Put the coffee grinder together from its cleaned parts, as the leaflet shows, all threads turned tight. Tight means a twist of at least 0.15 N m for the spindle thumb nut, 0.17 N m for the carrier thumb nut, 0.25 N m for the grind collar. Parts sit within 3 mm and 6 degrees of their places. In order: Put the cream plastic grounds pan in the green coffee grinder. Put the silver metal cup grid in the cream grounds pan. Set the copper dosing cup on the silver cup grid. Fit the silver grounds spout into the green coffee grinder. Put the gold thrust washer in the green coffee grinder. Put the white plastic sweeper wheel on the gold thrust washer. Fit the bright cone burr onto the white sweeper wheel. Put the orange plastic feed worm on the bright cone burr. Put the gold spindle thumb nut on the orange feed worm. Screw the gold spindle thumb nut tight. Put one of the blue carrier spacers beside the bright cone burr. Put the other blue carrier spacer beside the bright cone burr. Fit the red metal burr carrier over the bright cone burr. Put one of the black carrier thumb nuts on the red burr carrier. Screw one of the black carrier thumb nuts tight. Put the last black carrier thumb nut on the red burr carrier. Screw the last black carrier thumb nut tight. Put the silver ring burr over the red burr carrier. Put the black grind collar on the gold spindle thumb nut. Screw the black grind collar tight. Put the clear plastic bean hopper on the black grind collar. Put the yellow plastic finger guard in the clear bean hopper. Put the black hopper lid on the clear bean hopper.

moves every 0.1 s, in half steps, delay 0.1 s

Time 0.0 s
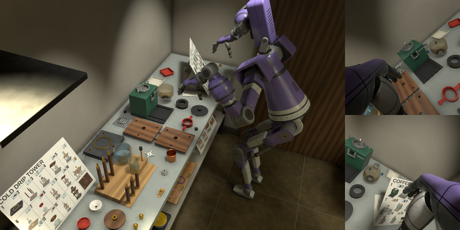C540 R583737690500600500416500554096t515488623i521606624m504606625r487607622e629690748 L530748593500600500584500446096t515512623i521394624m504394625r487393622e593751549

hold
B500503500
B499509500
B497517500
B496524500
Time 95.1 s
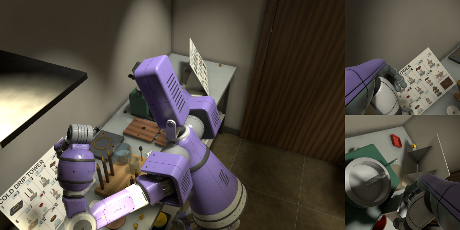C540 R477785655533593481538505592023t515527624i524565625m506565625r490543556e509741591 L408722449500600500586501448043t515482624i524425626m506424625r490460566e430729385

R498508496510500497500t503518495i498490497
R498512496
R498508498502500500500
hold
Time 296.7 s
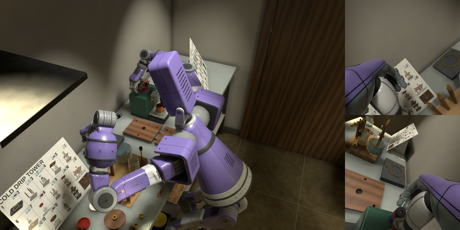C540 R450778648499600500434499425024t515527624i524566625m506567625r490540566e524736629 L421736485500600500585500448043t515482624i524425626m506424625r490460566e440743421

hold
hold
R502500504t500503500i500498500m500498500
Rt500505500i500496500m500496500
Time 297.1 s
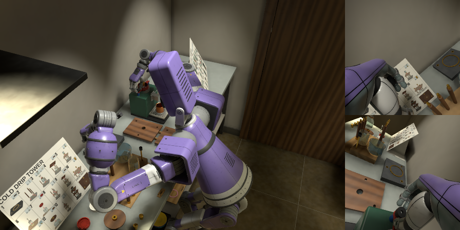C540 R450778648500600500434500425023t515528624i524566625m506567625r490540566e524736629 L421736485500600500585500448043t515482624i524425626m506424625r490460566e440743421

R502500502500502500500t500505500
R500500500500510500500t500504500i499496500m500496500
R502502502502548500500t500505498i499498499m500498499
R502502502502586500500t502517494i498492498m500492497r500500498e598496516
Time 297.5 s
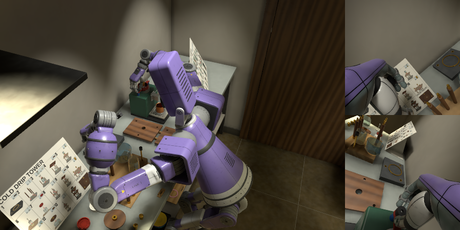C540 R450779648500600500423501436016t515532624i524563625m506563625r490540566e529736630 L421736484500600500585500448043t515482624i524425626m506424625r490460566e440743421

R504500500500600500500t503528488i498487495m499488494r500500497
R502500498498596502500t504529487i497483494m499485493
R500500498500592502500i497482494m499484493r500500497
R500498500500590502500i497483494r500500497
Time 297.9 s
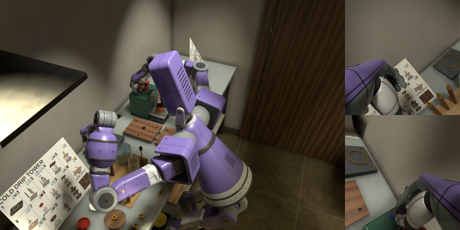C540 R450779648501600500400501503012t515535623i524563625m506562624r490540563e546735631 L421736485500600500585500448043t515482624i524425626m506424625r490460566e440743421

R500500500500588502500e510492497
R498500500500592500500t504527488m500487494r500500497
R498500500500598500500t503524490i497485495m500488495
R498500500500600502500t503522491i497487495m500489495r500501497e450482498
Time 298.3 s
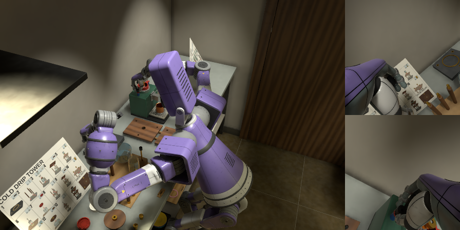C540 R450779647500600500431500573012t515535623i524562625m506562625r490541559e544733631 L421736484500600500585500448043t515482624i524425626m506424625r490460566e440743421

R498500502500606500500t503521492i498488496m500490496
R498500502500612500500t503519493m499491496
R498500502500608500500t502517494i499491497m499493497r500501499e402478482
R498500504502576500500t501508498i499497499m500497499
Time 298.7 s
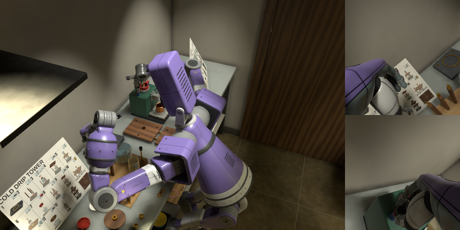C540 R450779647499600499496501600013t515533624i524562625m506561624r490542557e527729629 L421736484500600500585500448043t515482624i524425626m506424625r490460566e440743421

R500500506502530498500t500501500i499501500m501501500r500500501
Rt501500499i499503500m501502500r500499501
R502500504498496500500t501500499i500503500m500503500
R500502502498460500500t501500499i500504500m500503500
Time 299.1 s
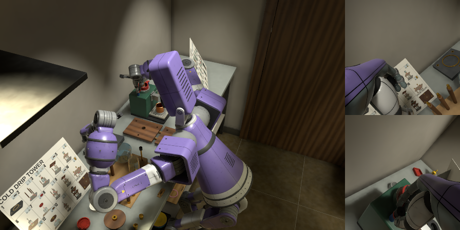C540 R450778648500600501508499600019t515529624i523564625m507563625r490541558e524728628 L421736485500600500585500448043t515482624i524425626m506424625r490460566e440743421

R498502502498418500500t500500499m500503500
R502500500500394500500i500501500m500501500
R502500500500388500500
R500500500498390500500t500501500e572512502
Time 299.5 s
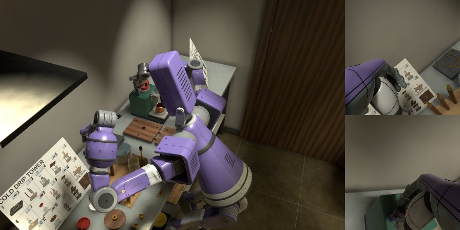C540 R450779648501600500442500581022t515529623i524566625m506565625r490541558e540732631 L421736485500600501585500448043t515482624i524425626m506424625r490460566e440743421

R500500500498398502500
R500498500498402502500t500499500r500499502
R500500500498406502500t500498501m500501501r500499505
R498498502498410502500i500501501r500499506
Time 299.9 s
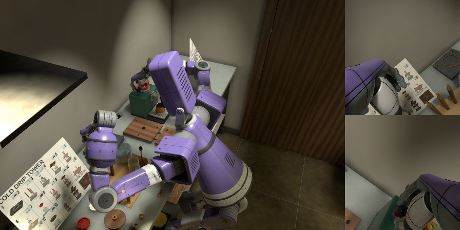C540 R450779648502600500402501522022t515528624i524566625m506565625r490540560e546734631 L421736485500600500585500448043t515482624i524425626m506424625r490460566e440743421

R498498502498410502500r500500505
R498498500498408502500r500500503
R498500500498404502500r500500502
R498500500500396502500t500501500i500498500m500499500r500500502
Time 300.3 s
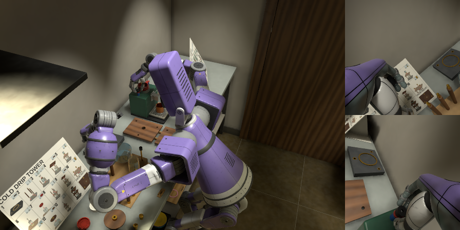C540 R450779648501600500411501455024t515527624i524567626m506566626r490540565e536736631 L421736485500600500585500448043t515482624i524425626m506424625r490460566e440743421

R498500500500416502500t500505500i500493500m500494500
R500500502500464500500
Rt500505500
R504500502t501505498i499495498m500498498
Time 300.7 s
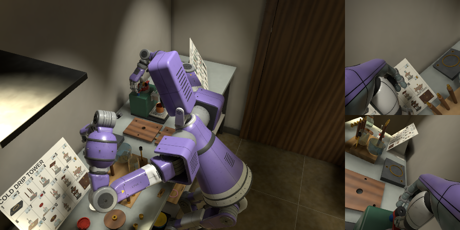C540 R450778648499600500434499425016t514531625i524562626m506563626r490540566e524736629 L421736484500600500585500448043t515482624i524425626m506424625r490460566e440743421

R502502502500532498500t502513495i498491496m499493496r500500497
R502502502502576498500t503521492i498487495m499489494
R504500502502600500500r500500497
R504498500500598502500t503527489i497484494m500487494r500500497e589494507
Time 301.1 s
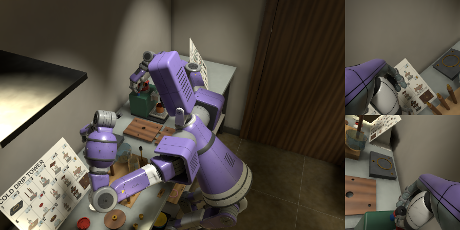C540 R450779648501600501408501460013t514534623i525562625m506561624r490540563e537737631 L421736484500600500585500448043t515482624i524425626m506424625r490460566e440743421

R502498500500598502500t504527488i496483493m500486493r500500497
R502498500500596502500t504526489m500486494r500500497
R502498500500594504500t504524490i497483494m499487494r500500497
R500500500500596502500t504523491i497484494m499488495
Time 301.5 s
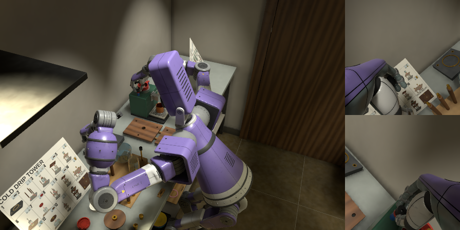C540 R450779648501600500405501530012t514534623i524562625m506561624r490540560e547736631 L421736484500600500585500448043t515482624i524425626m506424625r490460566e440743421

R500500500500600502500t504521492i498486495r500501497e476486500 Le500498500
R500498500502604500500t503519493m500490496
R500498500502608500500t502518493m500492496
R498500500500612500500t501517494i497487495m501493497r500501499e415480491
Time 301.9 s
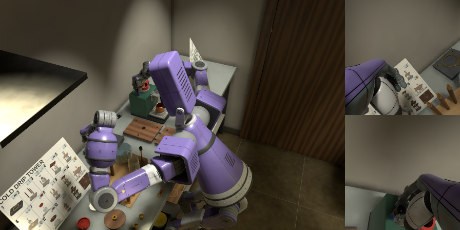C540 R450779648500600500453500588012t516533624i525562625m505560624r490541557e538733631 L421736484500600500585500448043t515482624i524425626m506424625r490460566e440743421

R498500500500610500500t501515495i497489496m500494498
R498498502502582500500t501508498i499495499m500497499
R500498502502536500500t501501500i500501500m499500500r500499500
R500500504t501500500i501502501m500501500
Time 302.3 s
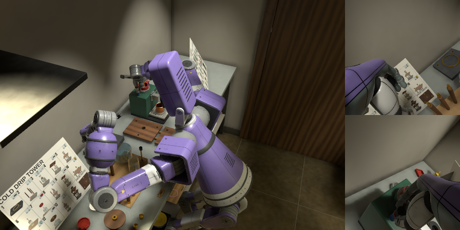C540 R450779648500600501509500600015t514530624i525561625m505560625r490541556e524730629 L421736485500600500585500448043t515482624i524425626m506424625r490460566e440743421

R500500504t501500500i500503500m500502500
R500500502500470500500t501500499i500503500m500503500
R500502500498424500500t501500499i500504500m500504500
R500502500498396500500t501499499e592512514
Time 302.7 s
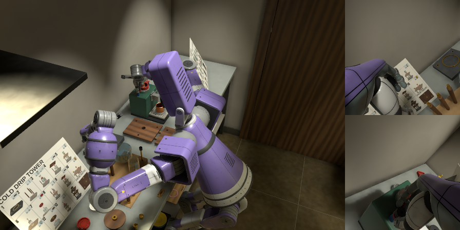C540 R450779648500600500483500598020t515528624i525565626m505563624r490541556e530732630 L421736484500600500585500448043t515482624i524425626m506424625r490460566e440743421

R502500500500390500500m500501500
R502500500500390500500
R500500500498392500500m500501500r500500503
R500498500498398502500t499500501i499500500r500499505
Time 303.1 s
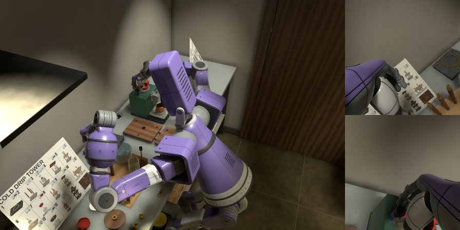C540 R450779648502600500413502549023t516528623i525566626m505565624r490541558e545735631 L421736485500600500585500448043t515482624i524425626m506424625r490460566e440743421

R500498500498400504500t499499501m501502501r500500507
R500500500500404504500r500499506e492500501 Le500498500
R498498500500404502500r500500504
R498496500498402502500r500500503
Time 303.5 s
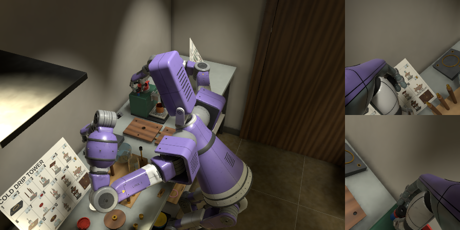C540 R450779648501600501402501478024t515527624i524566626m506566625r490540565e543735632 L421736485500600500585500448043t515482624i524425626m506424625r490460566e440743420

R498500500498400502500
R498500500500396502500
R498500498500422500500
R498500498500468500500
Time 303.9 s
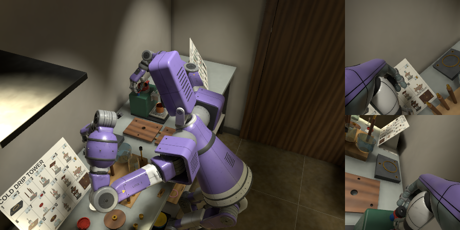C540 R450779648499600500432500427024t515527624i524566626m506566625r490540566e525737630 L421736485500600500585500448043t515482624i524425626m506424625r490460566e440743420

hold
R502500502500500500500
hold
R500500500t500502500i500498500m500499500
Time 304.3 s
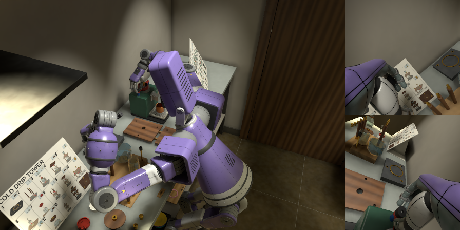C540 R450779648499600500434499425024t515527624i524566626m506566625r490540566e524737629 L421736485500600500585500448043t515482624i524425626m506424625r490460566e440743420

Rt500506500i500494500m500495500
R502500504i500494500
Rt500505500m500495500
R502500502500502498500t501508498i499495498m500496498r500500499
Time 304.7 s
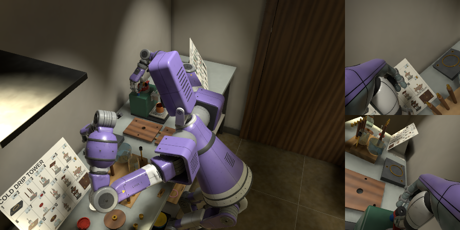C540 R450778648499600500434499425017t515531625i524563626m506563626r490540566e524737629 L421736484500600500585500448043t515482624i524425626m506424625r490460566e440743420

R502502502500534498500t502519493i498489496m499490495r500500497e543492508
R502502502500580500500t502523491i498487495m499488494
R504500500500600500500t502519493i498488496m499491496r500500497
R502500500500598502500t502519493i497486496m500489496r500500497
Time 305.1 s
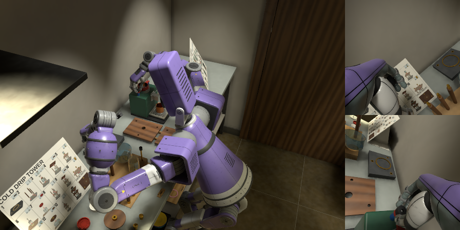C540 R450779648501600500407501463013t515535624i525562626m505562625r490540563e538736631 L421736484500600500585500448043t515482624i524425626m506424625r490460566e440743420

R500500500500594502500i497486495r500500497
R500500500500592502500r500500497
R502500500500590502500t502517494i497488496m500490496r500500497e520492496
R502500500500592502500t502516495i497490497m500491497 Le496506504
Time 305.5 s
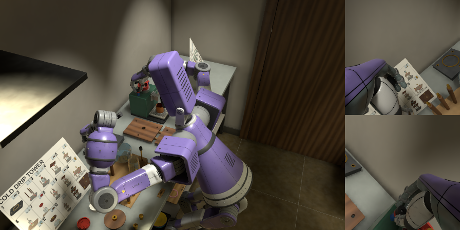C540 R450779648500600500405500531013t515534624i525561626m506562625r490540559e547735631 L421736484500600500585500448043t515482624i524425626m506424625r490460566e440743420

R500500500500594500500t502514495m500492497r500501497
R500500500500598500500t502513496e456486500
R500500500500606500500t501512496i498491497m499493497
R502502502500610498500t503512496r500501499e415476491
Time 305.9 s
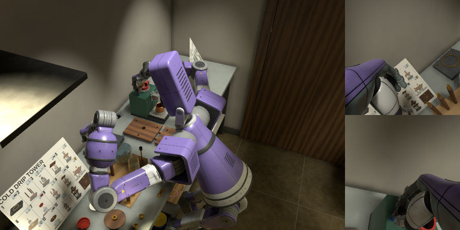C540 R450779648499600500460500592014t514532624i524561626m506562625r490541557e538732631 L421736484500600500585500448043t515482624i524425626m506424625r490460566e440743421

R500500502500612498500r499502499
R500500502502588500500t501507498i499496499m500497499r500501500
R500500502502542500500t499501500i500501500m501501501r500499501
Rt499500500i500502500m501502500
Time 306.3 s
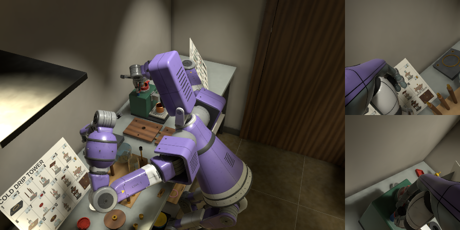C540 R450779648499600500509500600015t514530624i524561626m506561625r490542556e524730629 L421736484500600500585500448043t515482624i524425626m506424625r490460566e440743421

R502500502t500500499i500503500m501503500
R500500502500474498500t500500499i500503500m500504500
R500502502500430500500t500499499i500503500m500504500e563504513
R502500500498398500500t500498500i500503500m500504500
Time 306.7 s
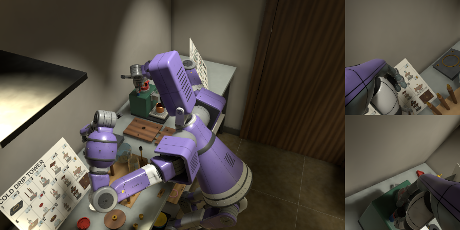C540 R450779648500600500486500599021t515528624i524564625m507564625r490541557e529730630 L421736484500600500585500448043t515482624i524425626m506424625r490460566e440743421

R502500500498386500500
R500500500500390502500i500502500m500503501
R500500498500396502500m500501500r500499502
R500498498500400502500r500499505e536506497
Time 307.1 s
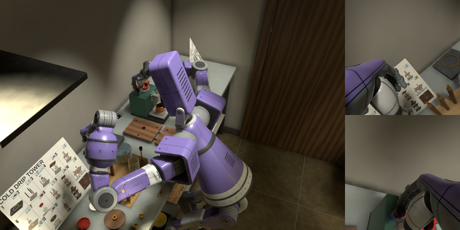C540 R450779648501600500414501550026t515527624i524567625m507568625r490541558e545735631 L421736485500600500585500448043t515482624i524425626m506424625r490460566e440743421

R498498500498404502500m500499500r500499506
R498496502498406502500r500500506
R498498502498406502500r500500504
R498498500500408502500m499500500r500500503
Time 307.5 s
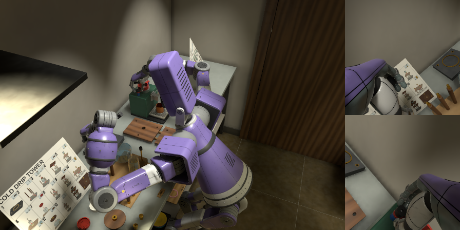C540 R450779648501600500400501491025t515526624i524567625m507567625r490540564e544735632 L421736485500600500585500448043t515482624i524425626m506424625r490460566e440743421

R498500500500404502500
R500500500500396502500e403498492
R500500498498410502500t500504500i500495500m500495500
R500498500500452500500t500500501
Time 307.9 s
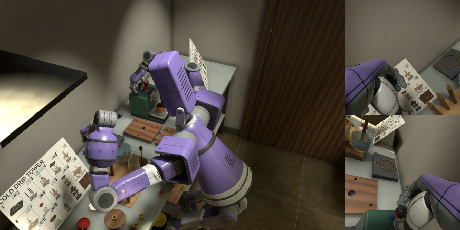C540 R450779648499600500430499429024t515527624i524566626m506566625r490540566e526736630 L421736485500600500585500448043t515482624i524425626m506424625r490460566e440743421

Rt500499500i500495500m500495500
Rt500503499m500499499
R502500504500524500500t501514496i499494498m500494497r500501498
R502502504500566500500t503526492i498489496m500489495r500500497
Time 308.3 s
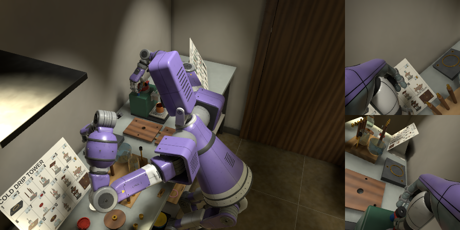C540 R450779648500600500425500434015t515532623i524562625m506563625r490540565e526736630 L421736484500600500585500448043t515482624i524425626m506424625r490460566e440743421

R502500502500596500500t504531487i497484494m499485493
R502500500500600500500t503528488i497484494m499485493r500500497e591492507 Le500498500
R502500500500596502500i497482493m499484493r500500497
R500500500500594502500
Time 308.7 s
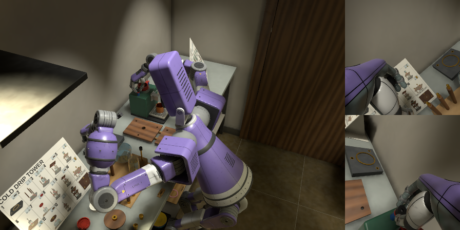C540 R450779648501600500400501492012t516535623i524562625m506562625r490540562e544735631 L421736484500600500585500448043t515482624i524425626m506424625r490460566e440743421

R500500500500590502500r500500497
R500500500500592502500t502525489i497484494m500486494
R500500500500594500500t502523491i497485495m500487495r500501497
R500500500500598500500t501520492i498487495m500489495e462482499
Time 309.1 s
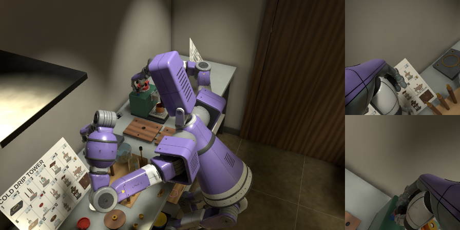C540 R450779648500600500418500557013t516534623i524562625m507562625r490541558e546734631 L421736484500600500585500448043t515482624i524425626m506424625r490460566e440743421

R500500500500604500500t501519493i498488496m499489495r500501498
R498500500500610500500t501517494i498489496m499490496r500501499
R498500502500612500500t501516494m499491496r500501499e405476486
R498500502502598500500t501511497i498493498m500494498
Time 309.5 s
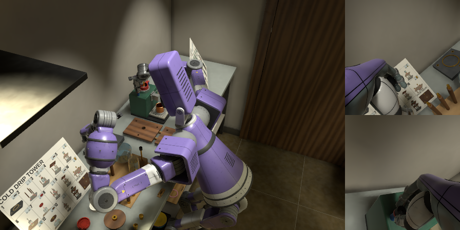C540 R450779648500600499485501599013t515533624i524561625m506561625r490542557e530729630 L421736484500600500585500448043t515482624i524425626m506424625r490460566e440743421

R500500502502554500500t500503499i500499500m500499500
R502500504t500501500i501502500m500501500r500499501
R502500504t501500500i501503500m500502500
R500500502500486498500t501500499i500503500m500503500
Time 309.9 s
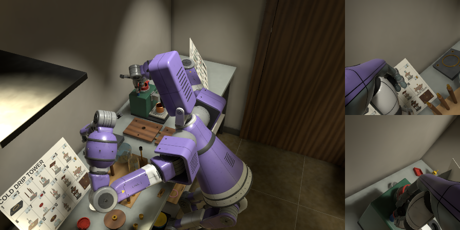C540 R450779648499600501509499600017t515529624i525562625m506561625r490541557e524729628 L421736484500600500585500448043t515482624i524425626m506424625r490460566e440743421

R498502502498444498500t500500499i500503500m500504500
R500502502498406500500t500500499i500503500
R502500500500390500500m500503500
R502500500500388500500e587518507
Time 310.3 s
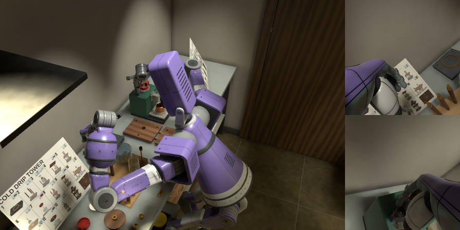C540 R450779648501600500452500588022t516528624i525566625m506565625r490541557e537732631 L421736485500600500585500448043t515482624i524425626m506424625r490460566e440743421

R500500500498394502500
R500500500498398502500t499500500
R500498500498406502500t499499500r500499503
R498498500498410502500i499500500r500499506
